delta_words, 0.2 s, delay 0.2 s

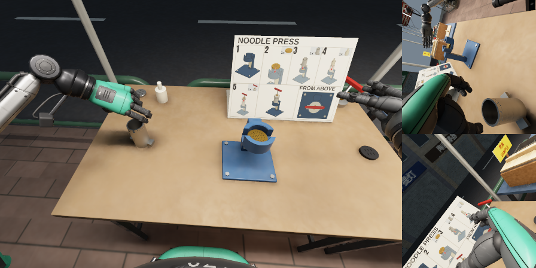R 378 262 347, -46 16 87, 89 9 45, 96, tips 15 -12 123, 21 106 124, 4 106 125, -13 107 122, -28 104 102. L -205 377 381, 15 88 45, -95 1 31, 63, tips 15 -8 125, 23 -85 126, 6 -85 125, -10 -40 66, -21 -39 60. Base. Head 3 47. Camera 522, 0 78 63, 100 0 0

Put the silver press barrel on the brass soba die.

R right 0 L left 16 down 6 away 4 tipaway 1 cw 1 open 1t500500500i500500500m500500500r500500499l500500500 B500500500 E499500
